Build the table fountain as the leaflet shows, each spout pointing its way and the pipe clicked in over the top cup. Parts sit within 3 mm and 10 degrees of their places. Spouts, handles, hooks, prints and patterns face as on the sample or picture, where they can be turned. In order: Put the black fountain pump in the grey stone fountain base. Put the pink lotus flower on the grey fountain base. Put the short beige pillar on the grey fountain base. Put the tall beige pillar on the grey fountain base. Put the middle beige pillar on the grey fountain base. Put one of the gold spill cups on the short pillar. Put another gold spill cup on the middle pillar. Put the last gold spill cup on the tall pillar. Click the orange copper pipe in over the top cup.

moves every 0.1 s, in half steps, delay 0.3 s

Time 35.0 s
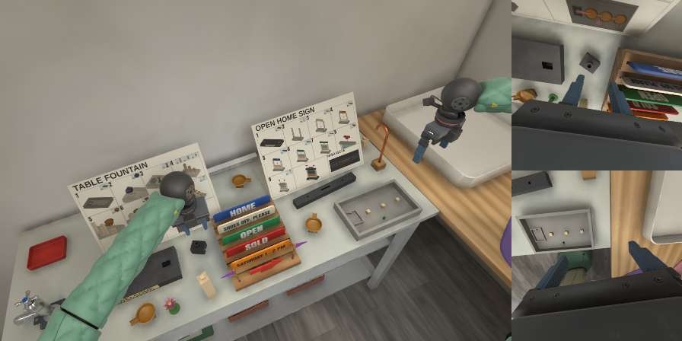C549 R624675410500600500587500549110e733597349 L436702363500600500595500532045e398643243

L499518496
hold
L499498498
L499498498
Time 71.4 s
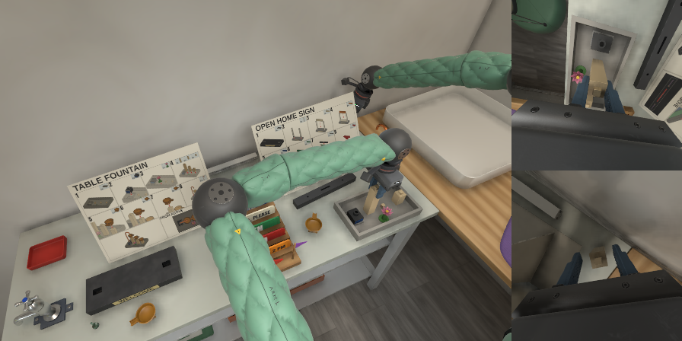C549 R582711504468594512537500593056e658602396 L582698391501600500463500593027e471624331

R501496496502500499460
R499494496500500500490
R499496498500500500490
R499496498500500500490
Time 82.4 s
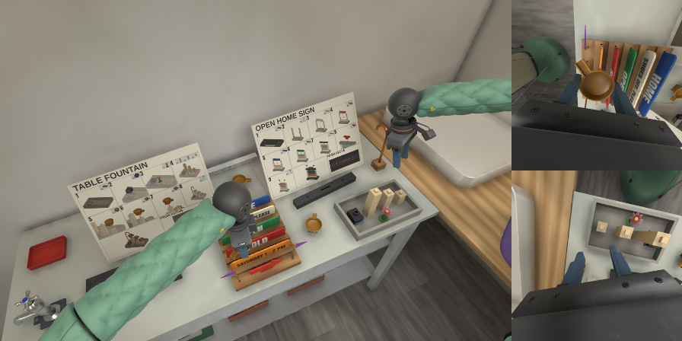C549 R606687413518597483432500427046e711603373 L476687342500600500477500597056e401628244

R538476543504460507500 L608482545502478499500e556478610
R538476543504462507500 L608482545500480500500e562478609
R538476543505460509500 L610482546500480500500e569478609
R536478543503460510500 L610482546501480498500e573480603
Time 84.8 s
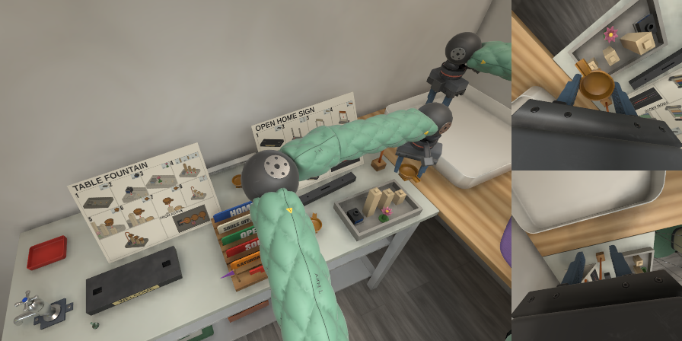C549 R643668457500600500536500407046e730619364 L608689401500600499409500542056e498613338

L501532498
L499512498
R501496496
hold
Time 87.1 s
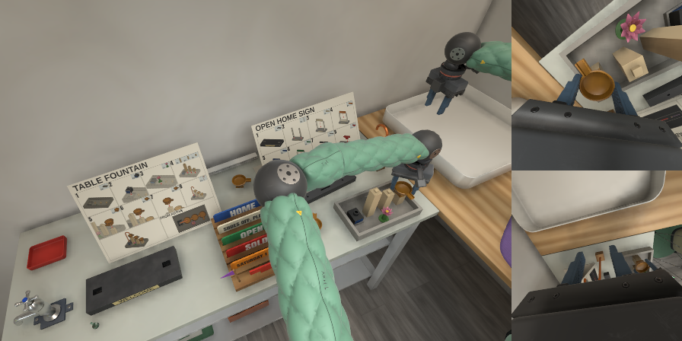C549 R643668457500600500537500407046e730619364 L611712402500600500408500540056e503625342

L499500496500500500512
hold
hold
hold
L499490498
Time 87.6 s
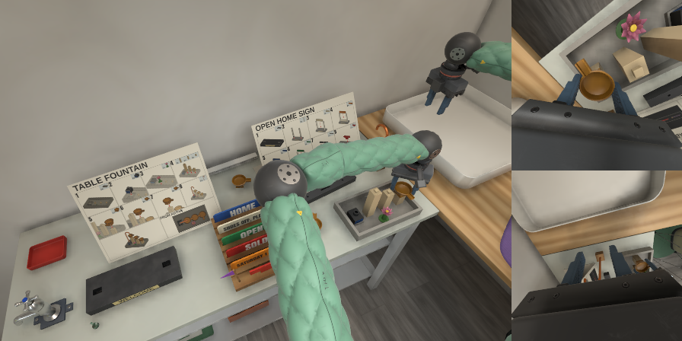C549 R643668457500600500537500407046e729619364 L611712402501600500408501540060e502625342

L499476498
L494452495
L488426493
L469412488500504500500
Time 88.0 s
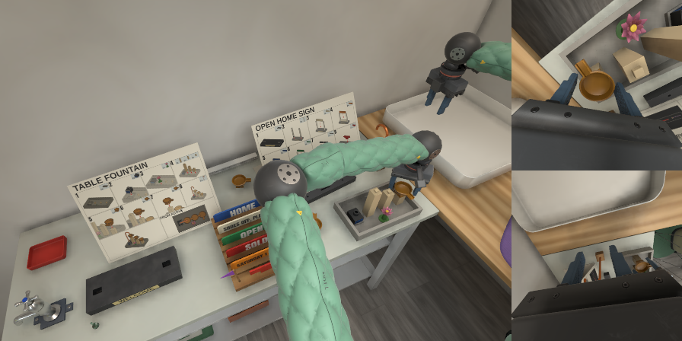C549 R643668457500600500537500407046e730619364 L611711402501600500408501540068e502625342

L444412479500510500500
L417424473500514500500
L402442467500516500500
L393456465500516500514
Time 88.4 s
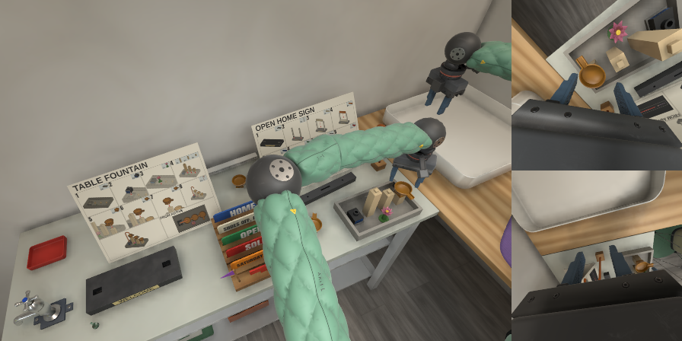C549 R643668457500600500537500407046e730619364 L608699401501600500409500541068e499618340

R499496498 L391470464498514501500
L388476463498514501500
L386480463500516500500e413498453
L388486463501516502500
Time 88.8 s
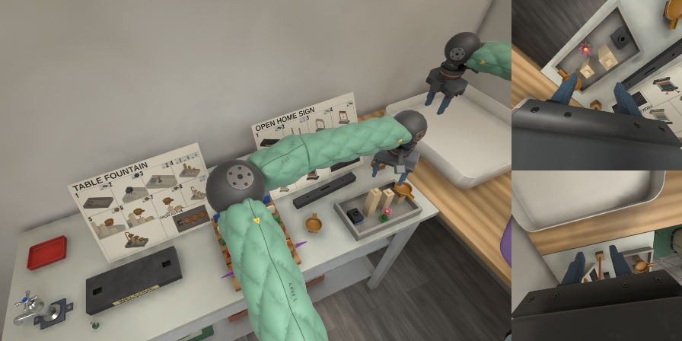C549 R643668457500600500537500407046e729619364 L587686394501600501414500551072e480612332

L388492463501514502500
L388504463498514501500
L391520464498514501500
L400542468498512501500
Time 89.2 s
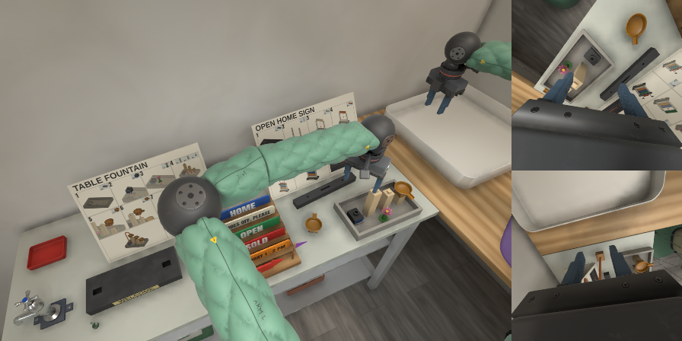C549 R643668457500600500537500407046e730619364 L564683387500600501420500560082e460609320

L412564472
L430584477e458550477
L451594482
L469592486
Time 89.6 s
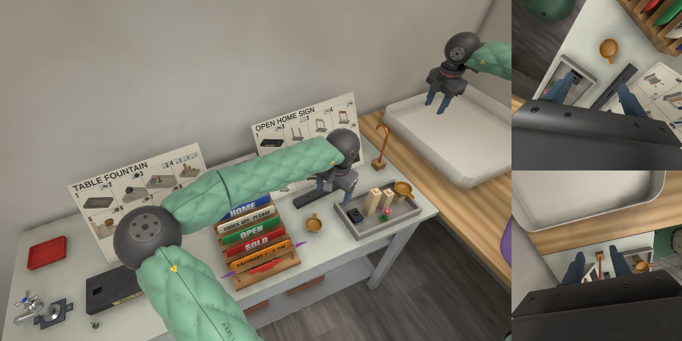C549 R643668457500600500537500407046e730619364 L542689381501600500426500567082e442614308

L483582491
L492562494
L497540497
L499520498
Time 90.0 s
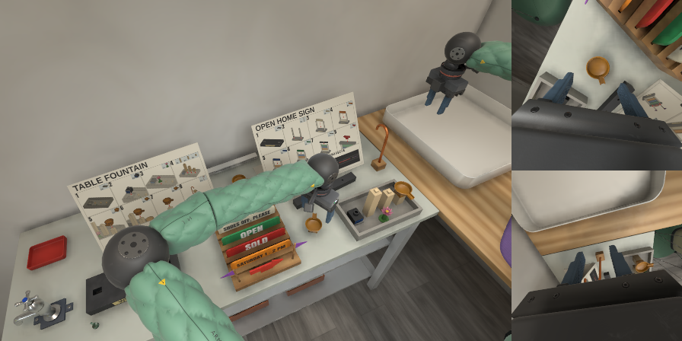C549 R643668457500600500537500407046e730619364 L533708378500600499426501567082e434624304

hold
L499498498
hold
hold
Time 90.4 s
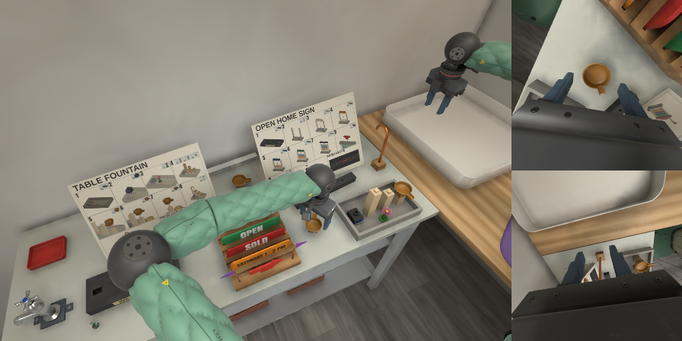C549 R643668457500600500537500407046e730619364 L532716378500600499426501567082e433630305

R499496496 L499508498
L499520498
L501534496e508520514
L501542496
L499536498
L499524498502500499460
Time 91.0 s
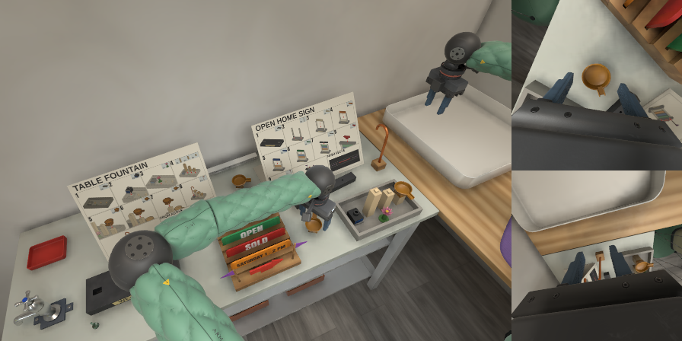C549 R643668457500600500537500407046e730619364 L532718378500600500426500567082e433631305

L499508498502500499460
L501504496500500500460
hold
hold
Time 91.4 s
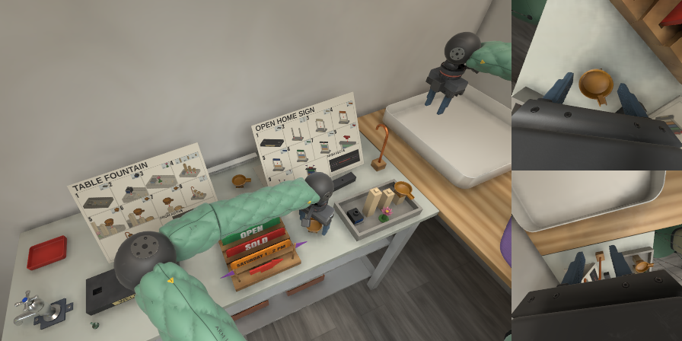C549 R643668457500600500537500407046e730619364 L532726378500600500426500567082e434634306

L499496498500500500460
L499496498500500500490
L499496498500500500490
L499498496502500499490
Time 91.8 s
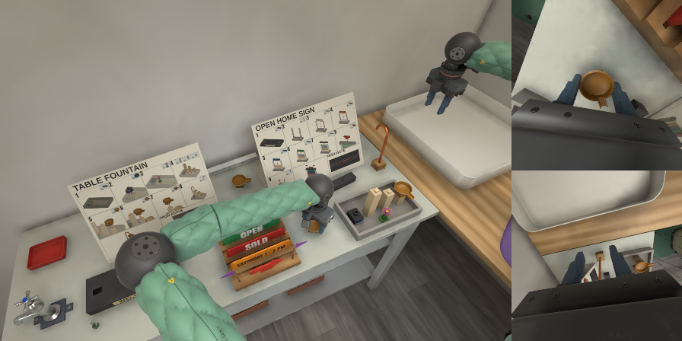C549 R643668457500600500537500407046e730619364 L532727378500600500426500567056e434635307

hold
hold
hold
L499484498
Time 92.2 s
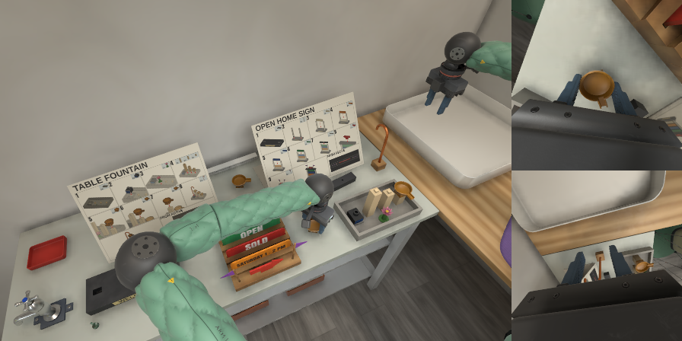C549 R643668457500600500537500407046e730619364 L532727378500600500426500567055e434635307

L501470498500502500500
L509444502500506500500
L520422504500512500500
L538410509501524502500
L556410512500534500500e546462534
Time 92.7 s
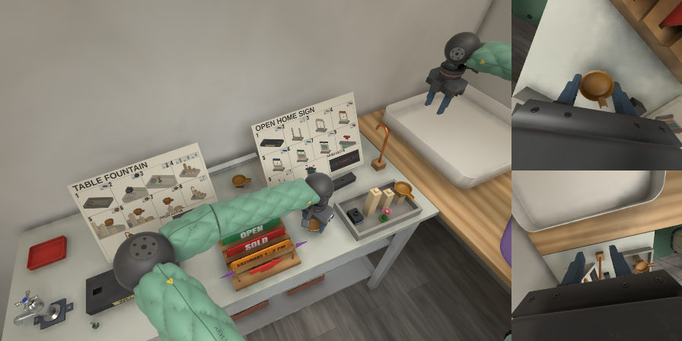C549 R643668457500600500537500407046e730619364 L532724378500600500426500567055e434634306

L570414516500538500500
L577422519500538500500
L582428521500538500500
L586432522500538500500
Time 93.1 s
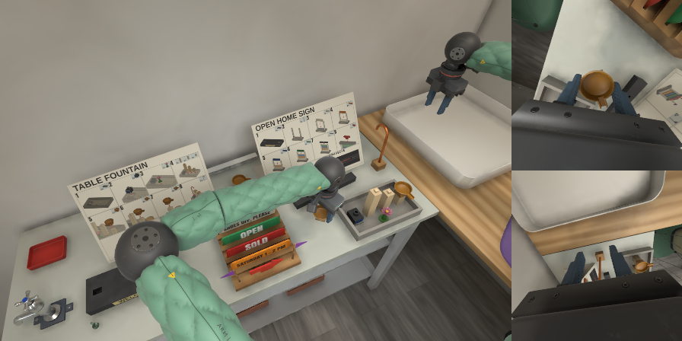C549 R643668457500600500537500407046e730619364 L540708380500600500438500578055e438625309

L589438523500538500500
L590442523500538500500
L595446523502538499500
L597454525502538499500e591494552
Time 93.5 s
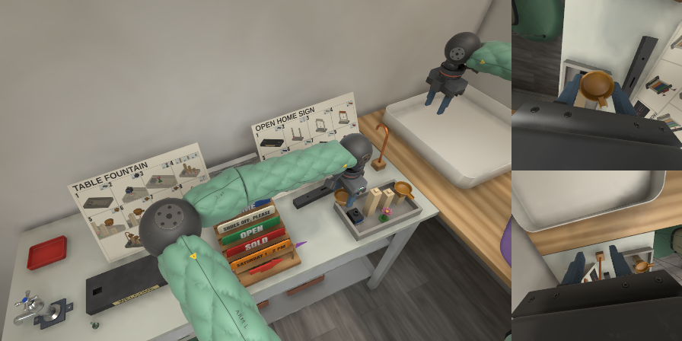C549 R643668457500600500537500407046e730619364 L556693385500600500461500592055e451619317

L602470526499538498500e595504553
L600490526499536498500
L584524523502534499500
L563550514502528499500
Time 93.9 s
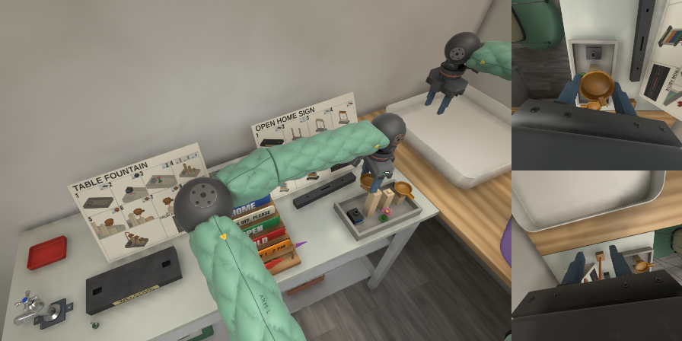C549 R643668457500600500537500407046e730619364 L573684390500600500484500599055e467616327

L538562507502518499500
L518558503
L504542499
L501524496
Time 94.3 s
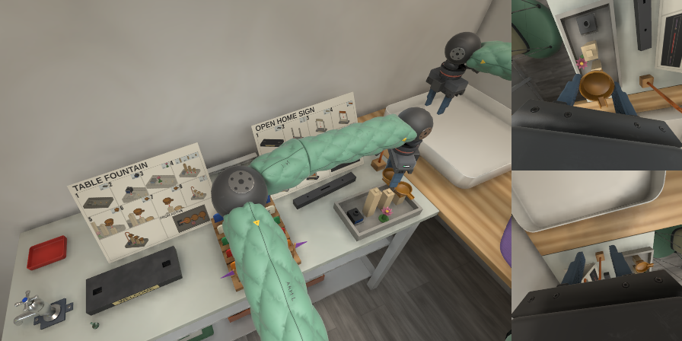C549 R643668457500600500537500407046e729619364 L594687395500600500511500599055e482620335

L501510496500500500500
L501502498
hold
hold
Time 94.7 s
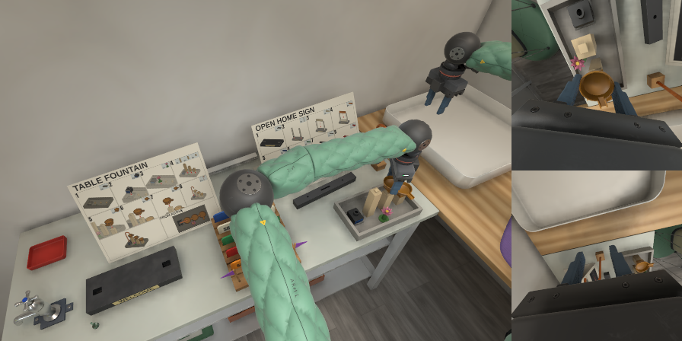C549 R642668457500600500537500407046e729619364 L596697396500600500514500599055e484626337

L498502499
L498506499
L499512496
L501512496
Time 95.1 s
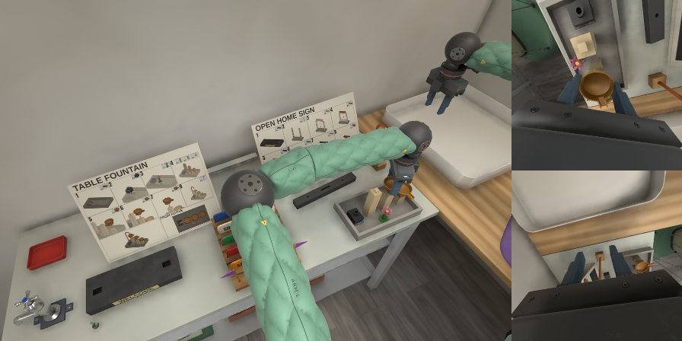C549 R643668457500600500537500407046e730619364 L596697396500600500514500599055e485626338

L501514496
L499514498
L499508498
hold
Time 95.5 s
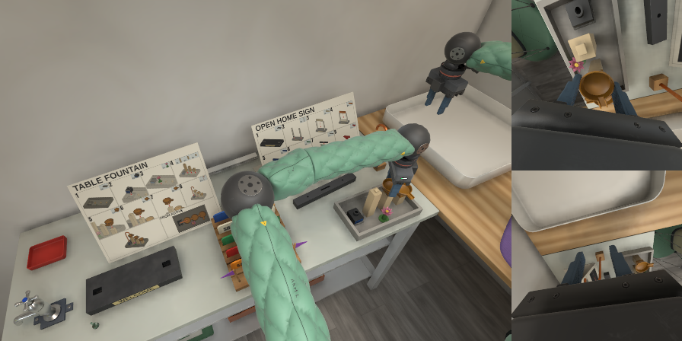C549 R643668457500600500537500407046e730619364 L596700396500600500514500599055e485628338

hold
R490498495500496500500 L499502496500500500513
R483498493500490500500
R476498490500482500500
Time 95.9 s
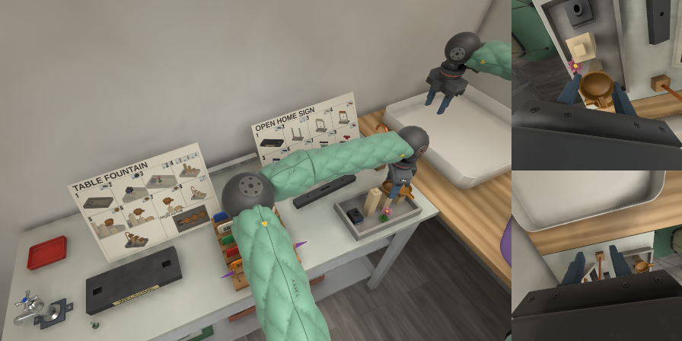C549 R643668457500600500537500407046e729619364 L596702396500600500514500599055e485629338

R474500491500472500500
R472500490500464500500e481498518
R472500490501460502500 L499492496
R474500489499460502500 L499482498
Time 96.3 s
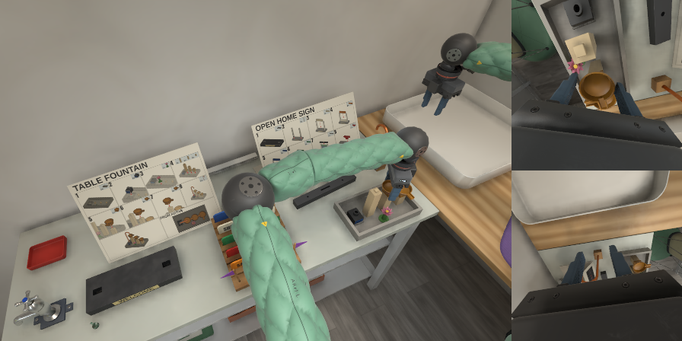C549 R639669456500600500545500411046e728618365 L596703396500600500514500599068e485629338

R472500490498458501500 L498468499
R471500488500458500500 L490444503
R469500488500460500500 L478426509
R472500490501460502500 L453428525500504500500
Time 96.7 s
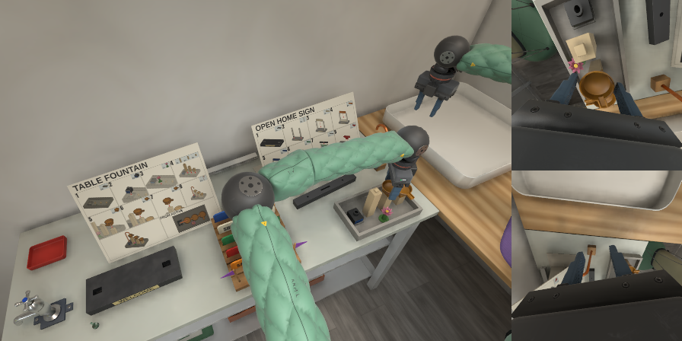C549 R634669455499600499568500427046e726617367 L596701396500600500514500599068e485628338

R470500490498460501500 L427436541500506500500
R472502490498460501500e475498522 L407452551500510500500e468494485
R472502490498460501500e477498520 L405462552500514500514
R474504489500458500500e477500520 L401464553500516500500
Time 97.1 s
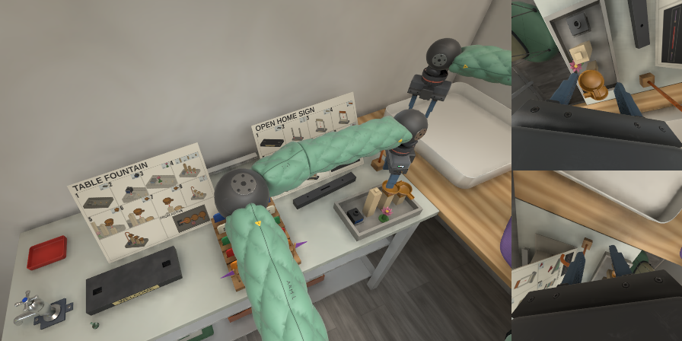C549 R628670453499600499587500450046e723615369 L590688400500600500516500599068e482623336

R474502489500460500500 L403466546500516500500
R474502489498460501500 L399464545502516499500
R472502490498460501500 L398464542502516501500
R472502490500460500500 L395462538501516502500
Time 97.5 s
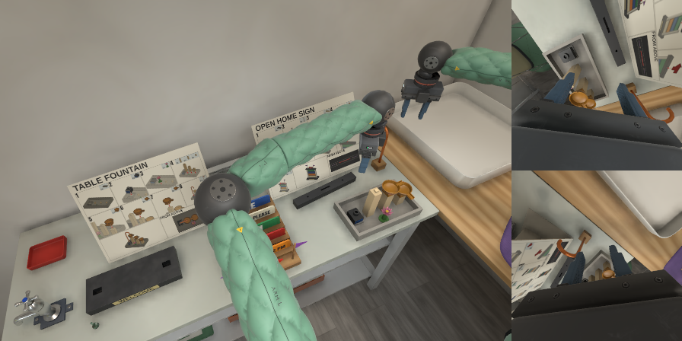C549 R622672452500600498597500477046e720614371 L570680412500600499525501597082e473621331

R472504490500460500500 L394464536500516500500
R474506489498460501500 L395464532500516500500
R476506489498462501500e473504523 L394466528501516502500
R476506490500466500500 L391464525501516502500
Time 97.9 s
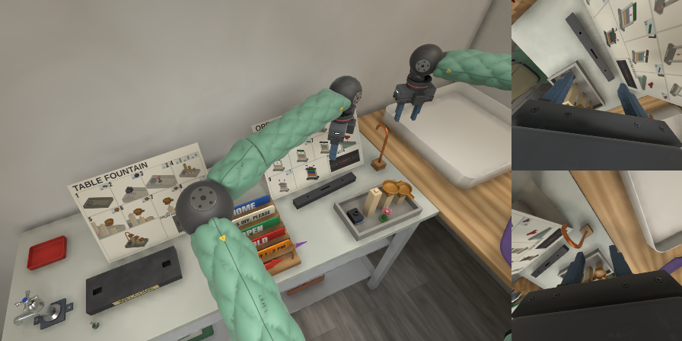C549 R617673450500600497600500502046e717613373 L552674420500600500535500594082e464621327

R479506492500472500500 L390464523502516499500
R474512489500480500500 L389464519502516499500
R469518488500488500500 L388464515500516500500
R474520491 L391464512501516502500
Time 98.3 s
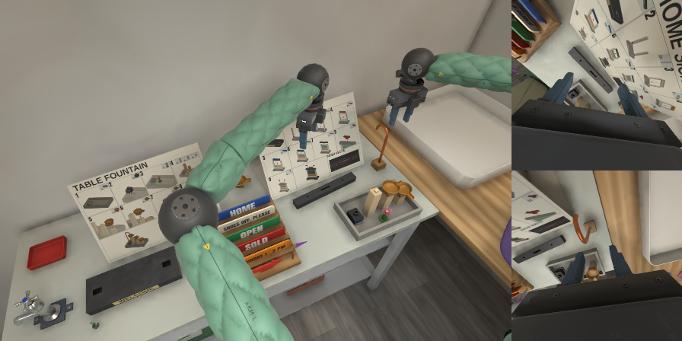C549 R611675449501600496595500531046e714613376 L527667427500600499547500588082e457620322

R486518494 L388464509501518502500
R496508495 L392466503500516500500e488498489
L389466500500516500500
L389468498501516502500
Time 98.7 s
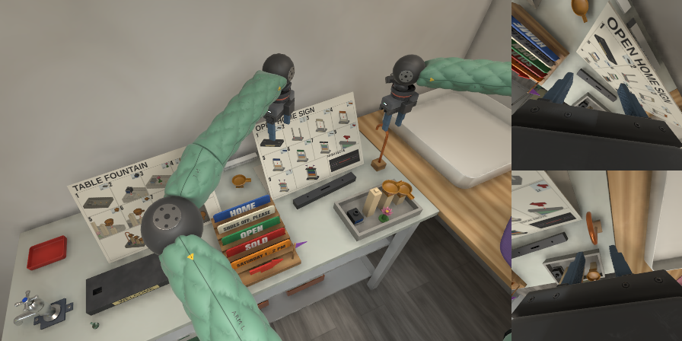C549 R606679448502600496593500538046e710612378 L504660431500600500557500582082e450619317

L390476496501516502500
L406512495500512500500
L421550495500510500500
L444586496
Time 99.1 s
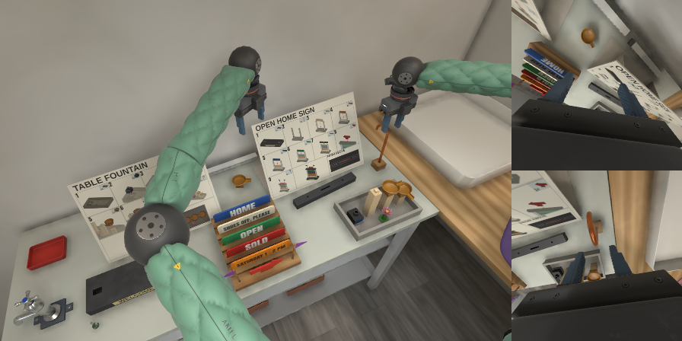C549 R606680447502600496593500538046e710612378 L484654432500600500565500576082e444618312

L466602498
L482610497
L491614497
L494612495e499562511
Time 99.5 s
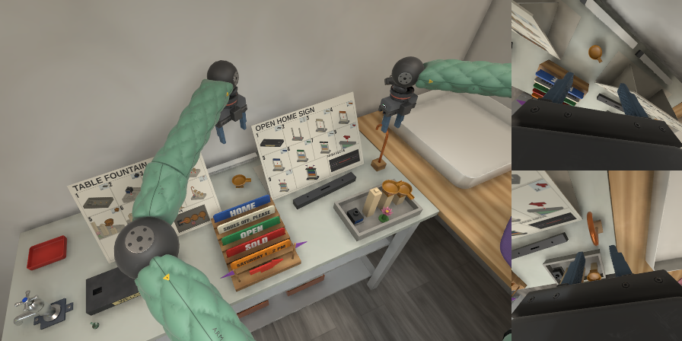C549 R606680447502600496593500538046e710612378 L468663432500600500571500571082e438624308

L496610495e504556513
L499610496e507564515
L501604498e509566516
L501592498e511560515
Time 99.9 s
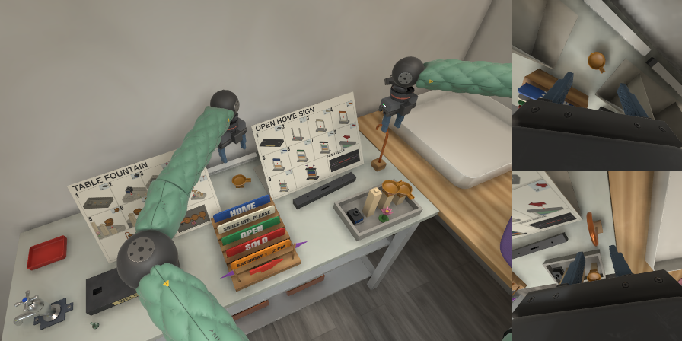C549 R606680448502600496593500538046e710612378 L465687432500600500571500571082e435635307

L499574496e513548515
L499548498e515536514
L501524498
L501508498
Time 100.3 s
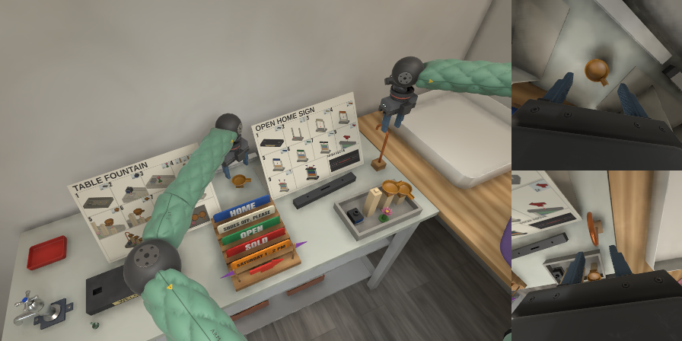C549 R606680448502600496593500538046e710612378 L465711432500600500571500571082e434645308

hold
hold
hold
L499508496
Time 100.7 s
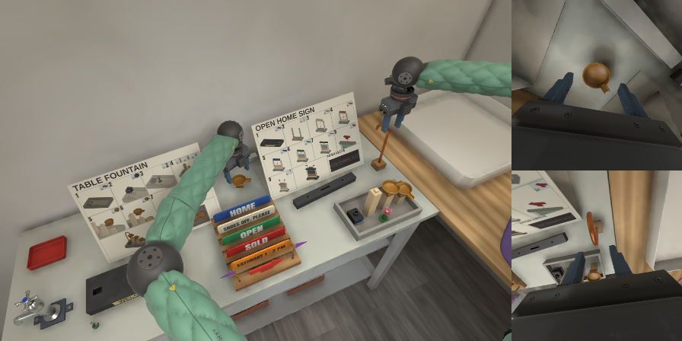C549 R606680447502600496593500538046e710612378 L465716432500600500571500571082e434649308

L501520496
L501536496
L501544496
L499538496
L499522498502500499460
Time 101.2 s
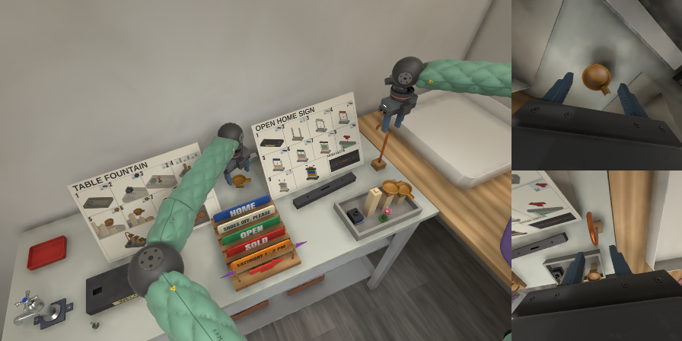C549 R606680447502600496593500538046e710612378 L465719431500600500571500571082e434650308

L499510498502500499460
L499502496500500500460
L499498496500500500460
L499496498500500500490
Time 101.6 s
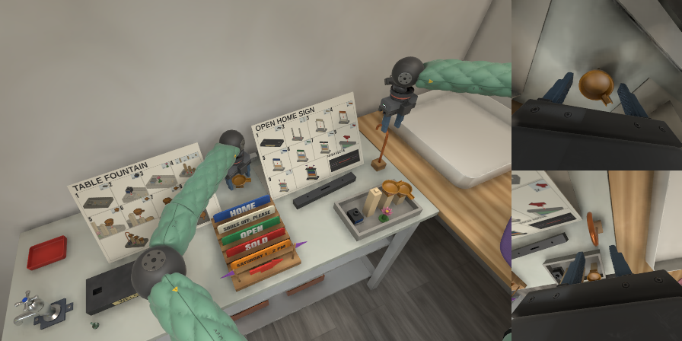C549 R606680448502600496593500538046e710612378 L465727431500600500571500571080e434654308

L499496498500500500490
L499496496500500500490
L499496496
hold
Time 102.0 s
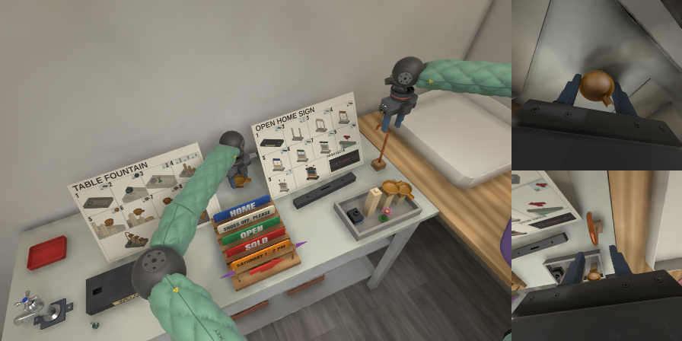C549 R606680447502600496593500538046e710612378 L465727431500600500571500571056e434655308

hold
hold
R499508498 L499486498
R499522498 L499468496
R499546496e482520518 L499440496
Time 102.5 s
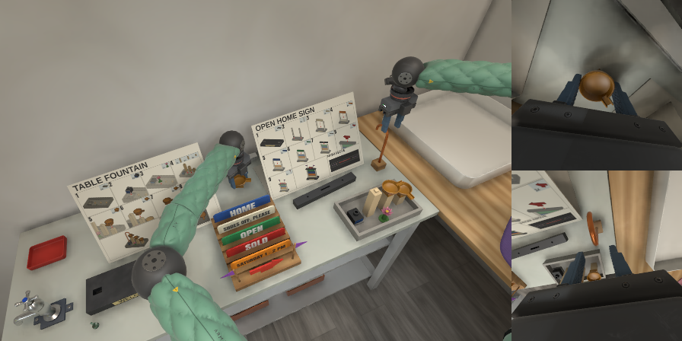C549 R606680447502600496593500538046e710612378 L465727431500600500571500571056e434655308

R499562496e480510517 L501418496
R501568496e472496517 L501398498
R499554496 L501388498
R499538496 L501384496
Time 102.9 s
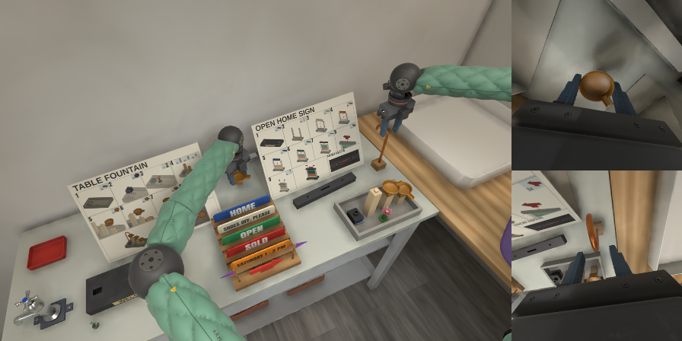C549 R606688447502600496593500538046e710614379 L465719431500600500571500571056e433652308

R499524496500500500460 L505384494
R499510498500500500460 L510382491e521448513
R501502496500500500460 L516390485e519450509
R501498496500500500461 L528394475500498500500
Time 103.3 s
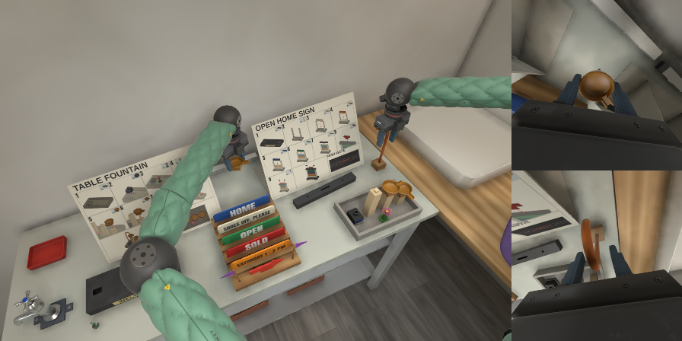C549 R606698448502600496593500538046e708614380 L465700431500600500571500571056e433642307

L541406464500496500500
L559434453500494500500
L572472442500492500500
L585494437499490498500
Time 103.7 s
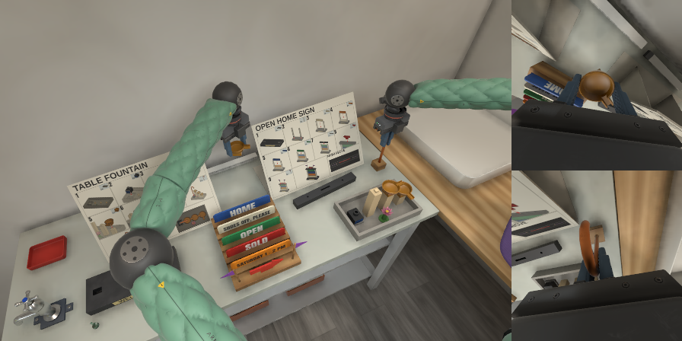C549 R606700448502600496593500538009e708615380 L470675428500600500570500571056e434630306

L591504435499490498500
L594510438499490498500e504500505
L599510441500488500500
L600510445499488498500
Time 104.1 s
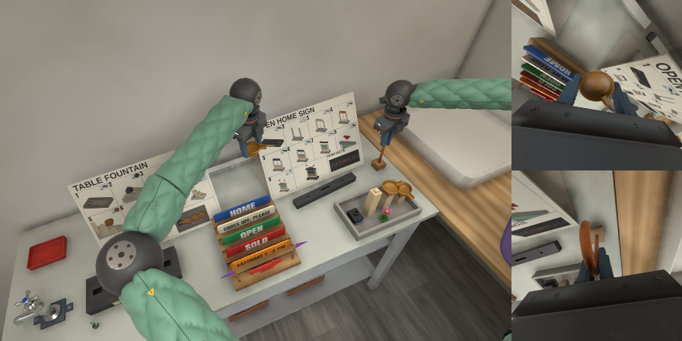C549 R606700447502600496593500538009e708614380 L485670417500600500566500575056e432625302

L601510448499490498500
L601510453499490498500
L604508456500488500500
L604508462500488500500e539496538
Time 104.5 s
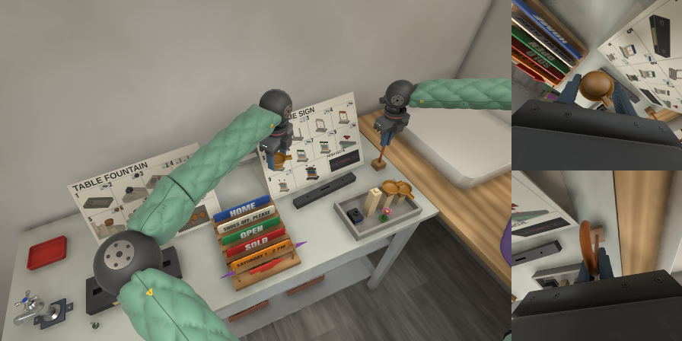C549 R606700447502600496593500538009e708614380 L503672406500600500560500580056e432623301

L609508465499490498500e547494544
L610508469499490498500
L608508471500490500500
L608508478500490500500
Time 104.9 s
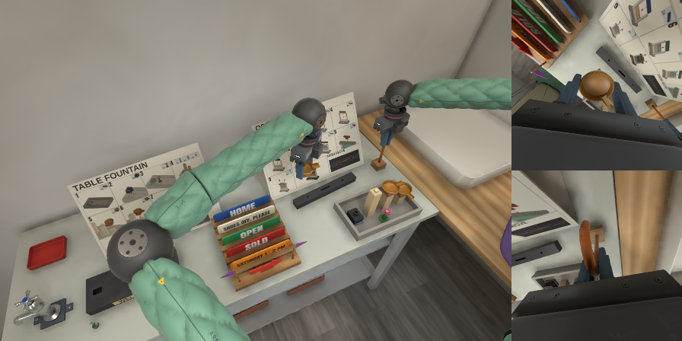C549 R606700448502600496593500538009e708614380 L527675397500600500553500585056e437622306

L609508481499488498500
L610508485499488498500
L610508490500490500500
L606512493502492499500
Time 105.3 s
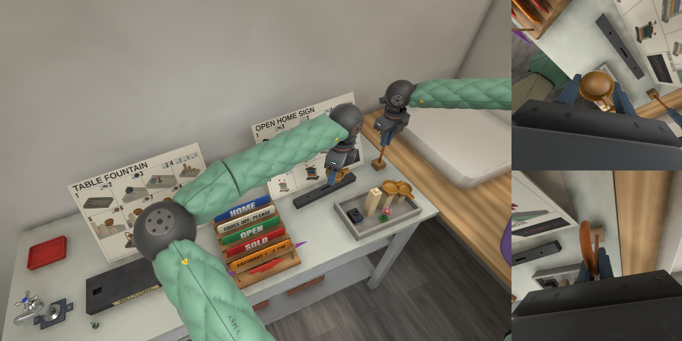C549 R606700448501600496593500538009e708614380 L547677393500600500548500588056e447620315

L601518495502492499500e578508550
L578528495e562514540
L553534494
L526532496
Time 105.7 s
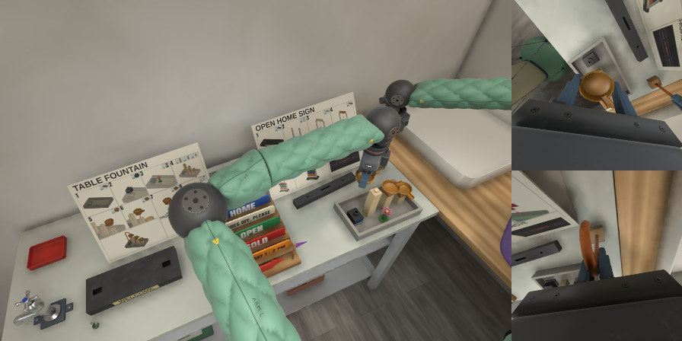C549 R606700448501600496593500538009e708614380 L572680391500600500540500592056e461619325

L511520497
L501508498
L499500496
hold
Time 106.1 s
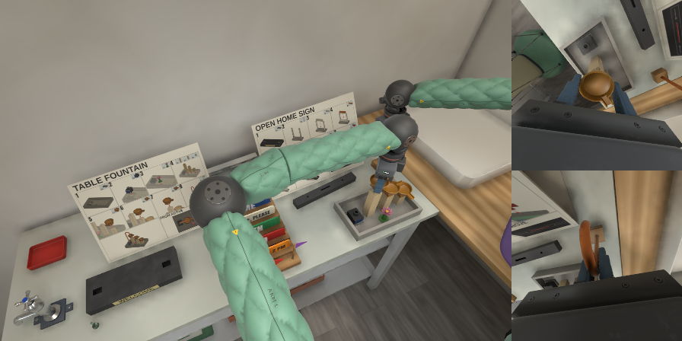C549 R606700448502600496593500538009e707614381 L582686390500600500539500592056e470621330

hold
L499502496
L499506496
L499510496
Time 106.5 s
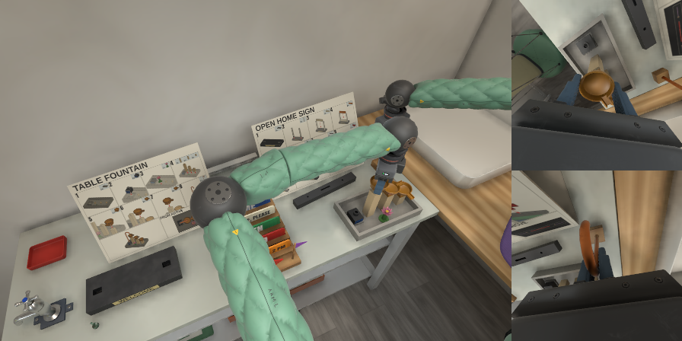C549 R606700447502600496593500538009e708614380 L582688390500600500539500592056e471622331

L499512496
L499516496
L499516496
hold
